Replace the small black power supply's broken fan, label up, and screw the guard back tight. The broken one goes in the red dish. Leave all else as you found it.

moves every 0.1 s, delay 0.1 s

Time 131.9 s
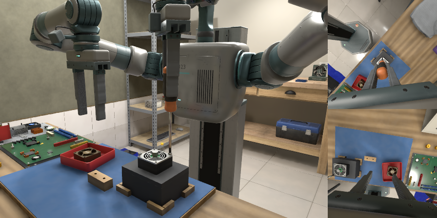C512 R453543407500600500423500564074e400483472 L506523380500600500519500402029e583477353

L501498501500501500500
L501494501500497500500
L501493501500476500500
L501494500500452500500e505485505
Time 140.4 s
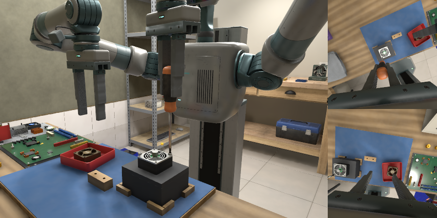C512 R453543407500600500423500564074e400483472 L506523380500600500461501592029e590449368

L501502499500573500500e497528480
L501502500500573500500
L500502500500573500500e496526483
L500502500500569500500
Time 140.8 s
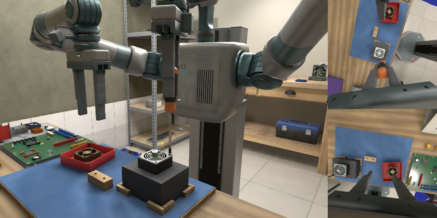C512 R453543406500600500423500564074e400483472 L506523380500600499547500588029e589458362

L500502500500565500500e497518490
L501502500500565500500e497517491
L501502500501568500500
L500502500501571500500e495524488
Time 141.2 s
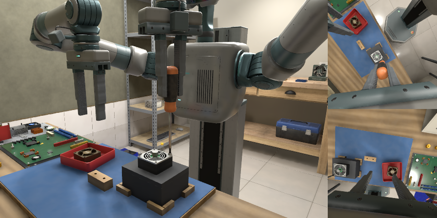C512 R453543407500600500423500564074e400483472 L506523380500600499597500526029e587463358

L500502500501572500500
L501502501500573500500e494524489
L501502501500573500500
L501502501500573500500e493524490
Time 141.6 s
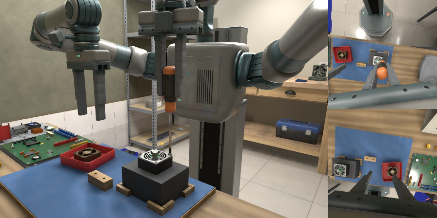C512 R453543407500600500423500564074e400483472 L506523380500600499581499441029e585471355

L501502501501573500500
L501502500501560500500
L501502500501536500500
hold
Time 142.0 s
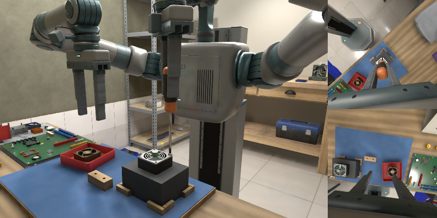C512 R453543406500600500423500564074e400483472 L506523380500600500521500402029e583478352

hold
hold
L501502501500501500500
L501499501
L501496500e500497501
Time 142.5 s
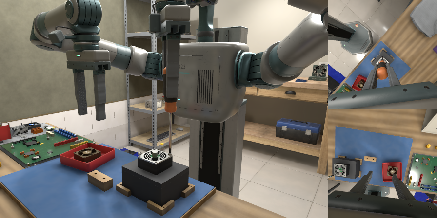C512 R453543407500600500423500564074e400483472 L506523380500600499518499402029e582478352

L501494500500487500500e502493502
L501493500500463500500e504486505
L501496501500442500500e506483506
L501498501500432501500e507482507
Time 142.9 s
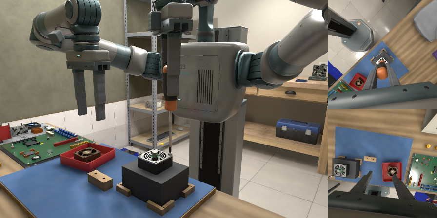C512 R453543406500600500423500564074e400483472 L506522380500600500544500410029e584473354

L501499500500429501500
L501499500500429500500e507480509
L501498501500429500500
L501498501499429500500
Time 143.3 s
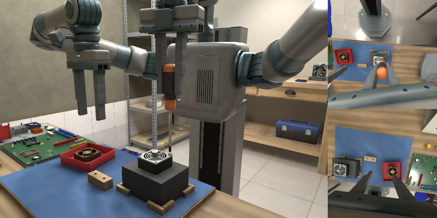C512 R453543406500600500423500564074e400483472 L506522380500600500597500477029e587466357

L501498501499429500500e505479511
L501499501500428500500
L501499501500428501500e504477513
L501499501500428501500
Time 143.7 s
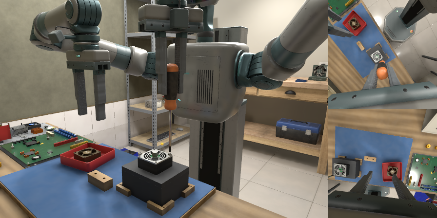C512 R453543407500600500423500564074e400483472 L506522380500600500579500561029e589458361

L501499501500429500500e503476516
L501499502500429500500
L500498501500428500500e500475518
L500498501500428500500
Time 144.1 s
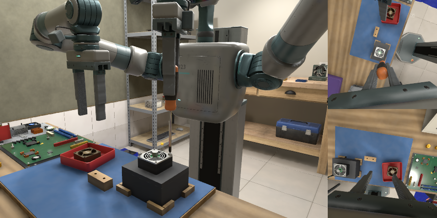C512 R453543406500600500423500564074e400483472 L506522380500600500502500600029e590449367

L501499501500428500500e498474520
L501501501500429500500
L501502501499429500500e496474524
L500503502499429500500e494474526
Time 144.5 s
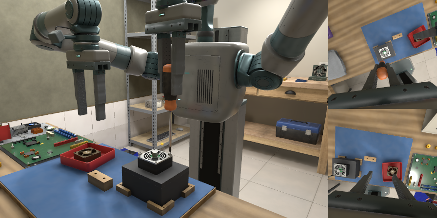C512 R453543406500600500423500564074e400483472 L506522380500600500423500563029e590440375

L500503501499428501500e492473528
L500503501500428500500e490474529
L501502500500442500500
L501502500500466500500
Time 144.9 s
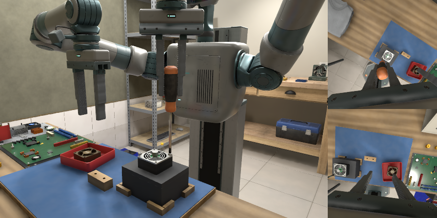C512 R453543407500600500423500564074e400483472 L506523380500600500402500480029e587430386

hold
hold
hold
hold
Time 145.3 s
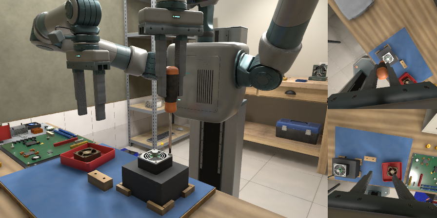C512 R453543407500600500423500564074e400483472 L506523380500600501408500461029e587429387

L501502502499522500500e504524472
L501502501499543500500e507538457
L501502500500558500500
L501502499501562500500
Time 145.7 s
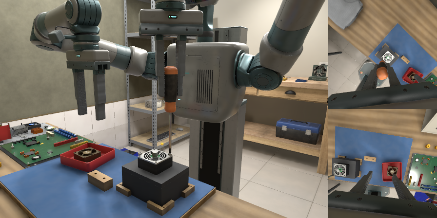C512 R453543407500600500423500564074e400483472 L506523381501600499400501500029e589438377

L501502500501563500500e502530473
L501502500500561500500
L501502500500555500500
L501502500500548500500e499520484
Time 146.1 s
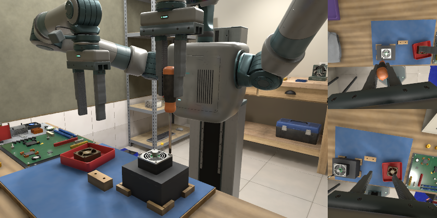C512 R453543407500600500423500564074e400483472 L506523381501600500421501561029e590445371

L501502500500543501500
L501502500500541501500
L500502500500542500500e498517488
L500502500500542500500
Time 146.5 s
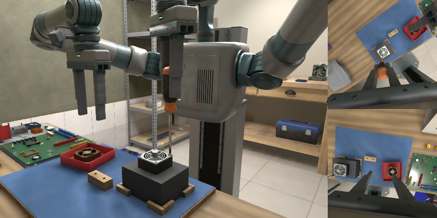C512 R453543407500600500423500564074e400483472 L506523380500600500469501595029e589452365

L500502501500542500500
L500502501500541501500
L500502500501542501500e498517490
L501502500501542501500
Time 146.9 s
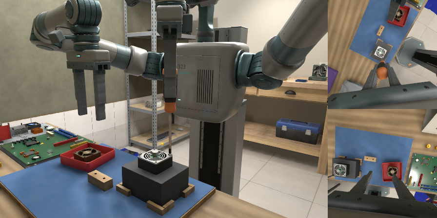C512 R453543406500600500423500564074e400483472 L506523380501600499519501598029e588457362

L500502501501542501500
L500502501501541501500e498515491
L500502501501541500500e498510494
L500502501501542501500
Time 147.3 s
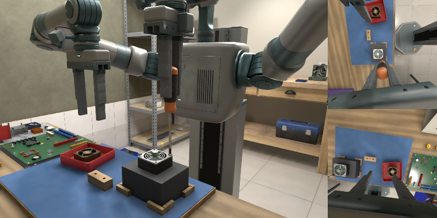C512 R453543406500600500423500564074e400483472 L506523380501600499564500577029e588461360

L501502501501542501500
L501502501501542501500e498516492
L500502501501542500500
L500502501501542500500
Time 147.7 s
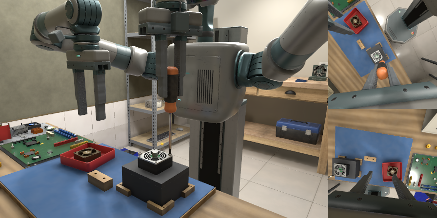C512 R453543406500600500423500564074e400483472 L506523380500600499593500536029e587465358

L500502502501542500500
L501502501501541500500e496515493
L501502501501534500500
L501502501501525500500
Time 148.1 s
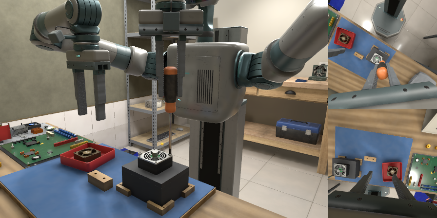C512 R453543406500600500423500564074e400483472 L506523380500600499600500491029e586468356

L501499501500495500500
hold
hold
hold
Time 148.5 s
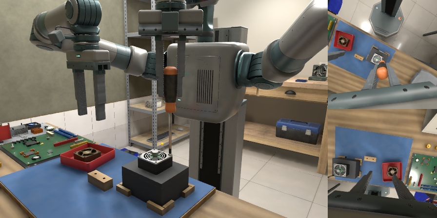C512 R453543406500600500423500564074e400483472 L506523380500600499600499496029e586468356

hold
L500499501500505500500
L500498501500509500500
L500496501
L501494501500504500500
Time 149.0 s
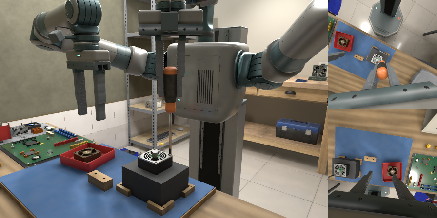C512 R453543406500600500423500564074e400483472 L506523380500600499599499489029e585469356

L501491501
L501488501500498500500
L500488501500484500500e499488506
L498490501499468500500e501484508
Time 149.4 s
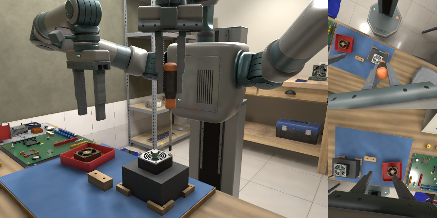C512 R453543406500600500423500564074e400483472 L506520380501600500599499490029e586467357

L495494500499452500500e499482509
L492496500499443501500e497482510
L490497500499438501500e495481511
L490498500500437501500e494480512
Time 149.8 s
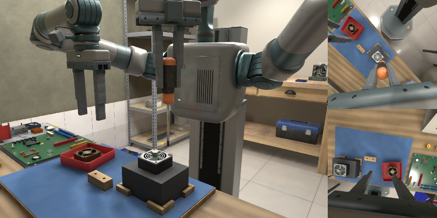C512 R453543406500600500423500564074e400483472 L504518380501600499588500547029e585460361

L489498500500436501500e493479513
L489498500499436501500e492479514
L489498501499436501500e491479515
L488498501499436501500e490479516
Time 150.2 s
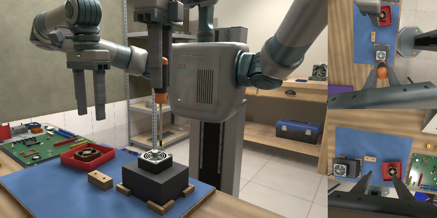C512 R453543406500600500423500564074e400483472 L500518380501600499527501596029e583452366

L488498500500435501500e489479517
L488499500500435501500e487479518
L488500500500436501500e486480519
L487500501499436501500e485480521
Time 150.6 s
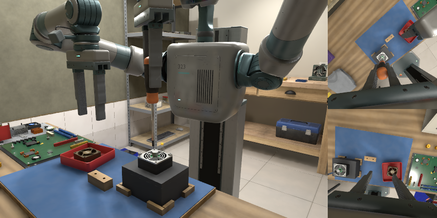C512 R453543406500600500423500564074e400483472 L495518380501600499449501586029e579444373

L487500501499436501500e483480522
L487499500499435501500e483480523
L489501499500436501500e484481523
L492503499500438501500
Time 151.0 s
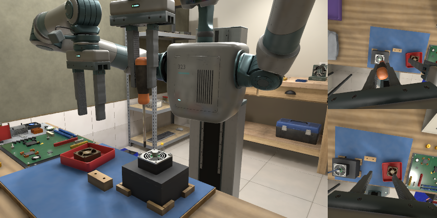C512 R453543407500600500423500564074e400483472 L490518379501600499403501523029e573436381

L496504499500449501500e491494509
L499504500500463501500e497504496
L501502500500480501500e500508491
hold
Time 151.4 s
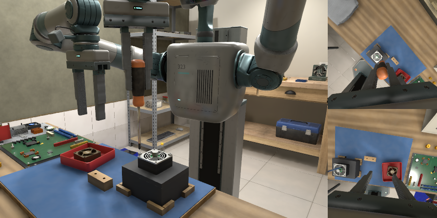C512 R453543407500600500423500564074e400483472 L488520379500600500407500464029e572435383

hold
L501499501500500500500
hold
hold
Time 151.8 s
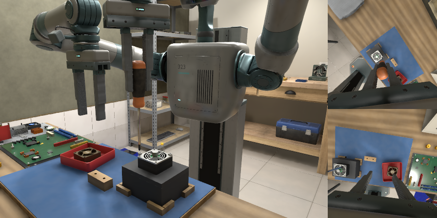C512 R453543407500600500423500564074e400483472 L488520379500600500408500461029e572435382

L501501501
L501502501e498508491
L501506501e498512487
L501508501501504500500e498515485
L501506500501525500500
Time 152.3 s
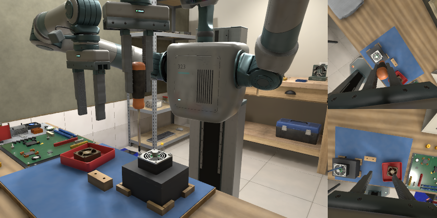C512 R453543407500600500423500564074e400483472 L488522379500600500408500461029e572438379

L501504501500548500500
L501504500500565500500e500528475
L501504500501570500500e500529475
L501504499501572500500e500529476
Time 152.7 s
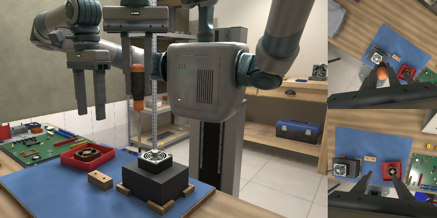C512 R453543407500600500423500564074e400483472 L488522379500600500402501519029e573446372

L501503500501572501500e499529478
L501503500501572501500
L501503500500572501500e497528482
L501503500500572501500
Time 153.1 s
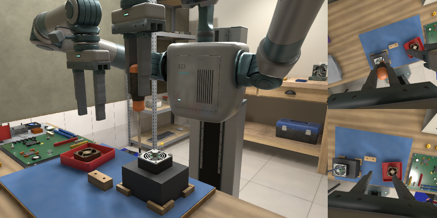C512 R453543407500600500423500564074e400483472 L489522379501600500453500588029e572455365

L500503500501572500500e496524486
L500503500500568500500e496518490
L500503501500564500500
L500503501500564501500e496520490
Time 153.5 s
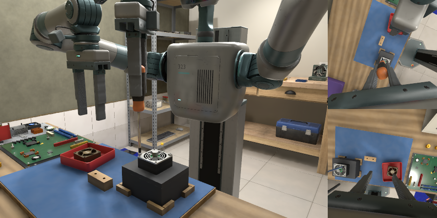C512 R453543407500600500423500564074e400483472 L489522379501600500537500593029e571461361

L500503501501567501500
L500503500501571500500e495524489
L500503501501572500500
L500503501501572500500e494523491
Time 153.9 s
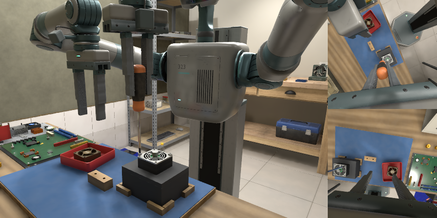C512 R453543407500600500423500564074e400483472 L488522379501600500594500535029e569469358

L500503501501572501500
L501503501501572501500e494522492
L501503502501573500500
L500503502500572500500e493520494
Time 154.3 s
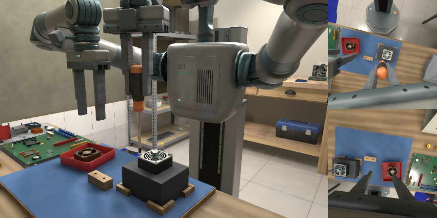C512 R453543407500600500423500564074e400483472 L488522378500600500586500449029e567476355

L500503502500571500500
L501503501501557500500
L501503501501533500500
L501503501501513500500
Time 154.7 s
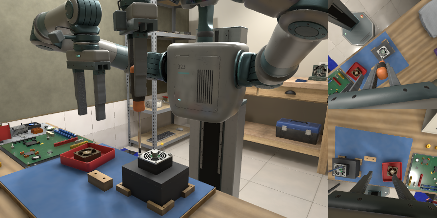C512 R453543407500600500423500564074e400483472 L488522379500600500524500403029e565481354

hold
hold
hold
L501498501e500494502
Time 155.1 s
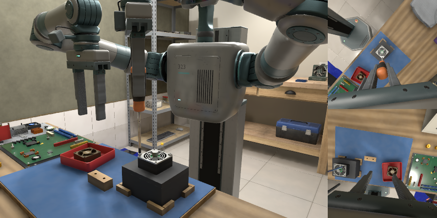C512 R453543407500600500423500564074e400483472 L488522379500600500519500402029e565481354

L501494501500496500500e502489503
L501494501500476500500e504483505
L501495501500452500500e505483505
L501497501500436500500e505484505
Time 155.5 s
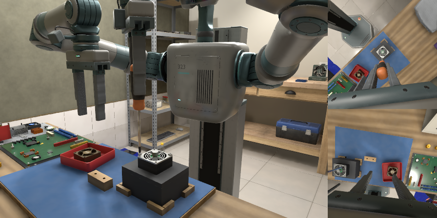C512 R453543406500600500423500564074e400483472 L488521379500600500544500410029e567476355

L501498501500430500500
L501499501500429500500e505483506
L501499501500429500500
L501499501500429500500e506479509
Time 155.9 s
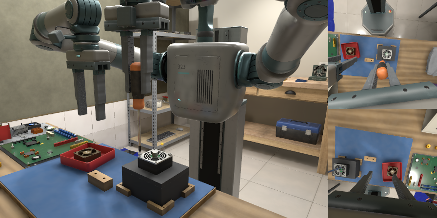C512 R453543406500600500423500564074e400483472 L488521379500600501597500477029e569470358

L501498501499428500500
L501498500499428500500e505478510
L501498501500428500500
L501499501500429500500e503479511
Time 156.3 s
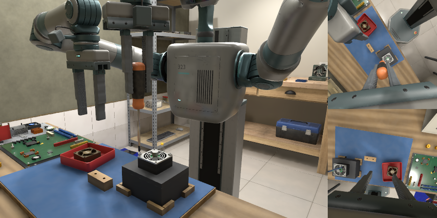C512 R453543407500600500423500564074e400483472 L488521379500600500579500561029e571462361

L501499501500429500500
L501499501500429500500e502478514
L501499501500428500500
L502499501500428500500e501477516
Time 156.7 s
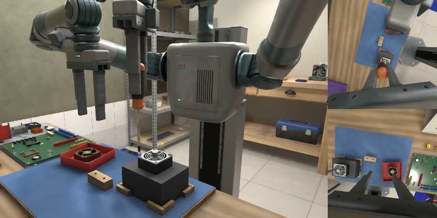C512 R453543407500600500423500564074e400483472 L488521379500600500502500600029e573453366

L501499501500428500500
L501500501500429500500e499476519
L501502501500429500500
L501502501500428500500e496476522
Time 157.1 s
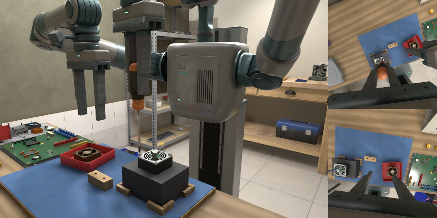C512 R453543406500600500423500564074e400483472 L488522379500600500423500564029e573445373

L501503501500428500500
L500502501499430500500e493476525
L500503501499436500500e490476528
L500503501500476500500e493488514
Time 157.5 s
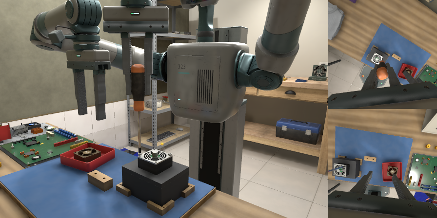C512 R453543407500600500423500564074e400483472 L488522379500600500402500482029e571435382

L501502501500522500500
L501502500500556500500e502522477
L502502500501569500500
L502502500501573500500e503531470
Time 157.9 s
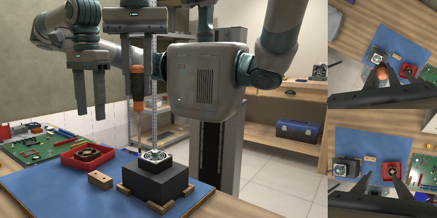C512 R453543407500600500423500564074e400483472 L488522379501600500404501526029e572439378

L501502500501573501500
L501502500501573501500e501529475
L501502500501573501500
L501502500500573501500e498528479
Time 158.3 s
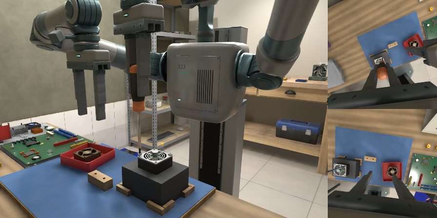C512 R453543407500600500423500564074e400483472 L489523379501600500460500592029e573448370

L500502500500573501500
L500502500501573500500e496529481
L500502500501573500500
L500502500501573501500e496527484
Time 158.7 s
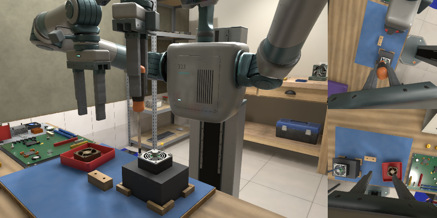C512 R453543406500600500423500564074e400483472 L488523379501600499547500588029e572457364

L501502500501574501500
L501502500501574501500e496526487
L500502501501573501500
L500502501501573500500e494525489
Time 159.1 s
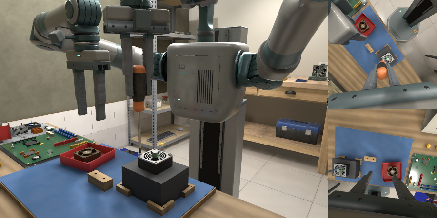C512 R453543407500600500423500564074e400483472 L488523379500600499598500518029e570465360

L500502501501573500500
L500502501501573500500e494524490
L501502501501573500500
L501502501501573500500e494523492
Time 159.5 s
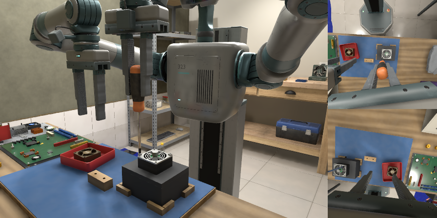C512 R453543407500600500423500564074e400483472 L488523379500600499575499434029e568472357

L501502501501570500500
L501502500501550500500
L501502500501527500500
hold
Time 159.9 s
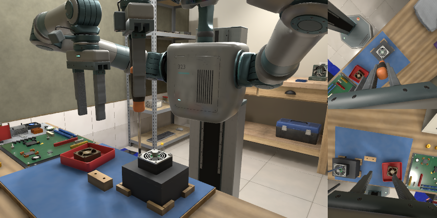C512 R453543407500600500423500564074e400483472 L488523379500600499520499402029e566478355

hold
hold
L501498501
L501494501501496500500e501493502
L501494501501476500500e507478507
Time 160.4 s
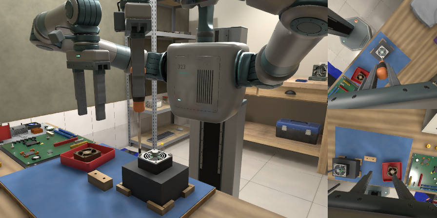C512 R453543406500600500423500564074e400483472 L488522379500600500519500402029e566477355

L501494501500452500500e509472509
L501497500500436500500e508475509
L501498500500430501500
L501499500500429501500e506481508
